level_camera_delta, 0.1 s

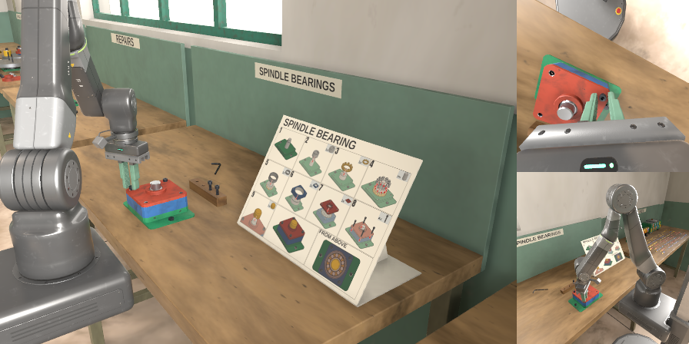R -354 503 1203, 0 100 0, -91 0 41, 19. Base. Camera 576, -1 37 93, 100 2 0

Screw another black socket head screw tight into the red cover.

R500500500501496500481 B500500500
